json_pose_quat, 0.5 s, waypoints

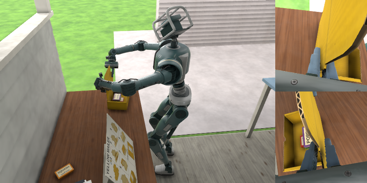R 529 -54 975, -5 71 -70, 100 5 -2, 16. L 515 124 952, -1 -70 -71, -100 -3 4, 6. Base. Camera 80 1438 1839, 12 -82 -56, -99 -14 0
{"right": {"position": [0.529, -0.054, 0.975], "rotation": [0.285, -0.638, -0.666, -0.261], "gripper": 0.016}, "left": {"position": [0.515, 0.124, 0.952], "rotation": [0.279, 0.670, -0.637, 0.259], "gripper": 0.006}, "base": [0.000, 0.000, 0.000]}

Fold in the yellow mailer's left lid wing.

{"right": {"position": [0.530, -0.067, 0.985], "rotation": [0.284, -0.637, -0.667, -0.261], "gripper": 0.028}, "left": {"rotation": [0.277, 0.672, -0.636, 0.259], "gripper": 0.000}}
